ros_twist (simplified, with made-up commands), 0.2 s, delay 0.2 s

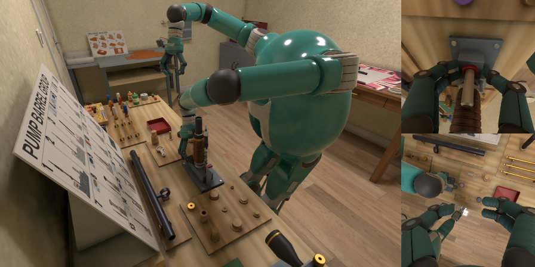R 454 -158 338, 17 30 -94, 57 -81 -15, 45, tips 0 -32 130, 12 30 130, -12 31 130. L 416 51 53, -1 35 -94, -97 -24 -7, 38, tips 0 33 145, 12 -25 146, -12 -20 145. Base. Camera 542 733 617, -19 -82 -54, -97 23 -1

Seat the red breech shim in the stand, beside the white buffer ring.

right_twist: {linear: {x: 0.000, y: 0.000, z: 0.000}, angular: {x: 0.00, y: 0.00, z: 0.00}}
right_gripper: {position: 0.046}
right_thumb: {thumb_x: 0.000, thumb_y: 0.000, thumb_z: 0.000}
right_index: {index_x: 0.000, index_y: 0.000, index_z: 0.000}
right_middle: {middle_x: 0.000, middle_y: 0.000, middle_z: 0.000}
left_twist: {linear: {x: 0.201, y: 0.045, z: 0.070}, angular: {x: -0.25, y: -0.50, z: -0.07}}
left_gripper: {position: 0.016}
left_thumb: {thumb_x: 0.000, thumb_y: 0.072, thumb_z: 0.033}
left_index: {index_x: 0.000, index_y: -0.071, index_z: 0.027}
left_middle: {middle_x: 0.000, middle_y: -0.055, middle_z: 0.015}
cmd_vel: {linear: {x: 0.000, y: 0.000}, angular: {z: 0.00}}
